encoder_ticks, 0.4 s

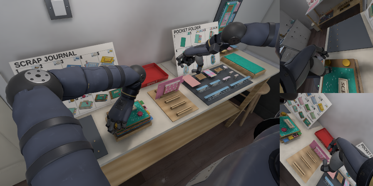R joints -23 113 31 124 92 -49 31, 470 -275 219, 1 0 -100, 94 35 1, 23, tips 16 20 107, 17 74 107, 6 44 74, -10 40 66, -22 39 59. L joints 101 10 -112 91 110 -105 -164, 442 84 79, 0 0 -100, 48 -87 0, 37, tips 15 -21 124, 23 -73 126, 6 -73 125, -10 -40 66, -22 -39 60. Torso joints 605. Base. Camera 106 206 598, 61 -39 -69, -50 -86 6
1782,3334,2399,3464,3095,1487,2404,23,16,20,107,17,74,107,6,44,74,-10,40,66,-22,39,59,3193,2166,769,3088,3304,852,177,37,15,-21,124,23,-73,126,6,-73,125,-10,-40,66,-22,-39,60,605,0,0,2048

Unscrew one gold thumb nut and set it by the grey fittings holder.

1782,3334,2399,3464,3096,1487,2403,23,16,20,107,16,73,107,6,44,74,-10,40,66,-21,39,59,3193,2166,769,3086,3304,851,177,32,15,-26,124,23,-66,125,6,-68,125,-10,-40,66,-21,-39,60,605,0,0,2048
